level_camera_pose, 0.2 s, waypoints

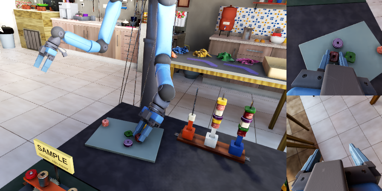R -571 348 1021, -38 82 -43, -75 0 67, 94. L 13 497 632, -49 76 -42, -65 0 76, 28. Base. Camera 536, 3 43 90, 100 -6 0
R357587505462582457425500567094 L503624408451576458435500576028 B500500500

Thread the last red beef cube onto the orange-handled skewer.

L504617408452577458434500575026
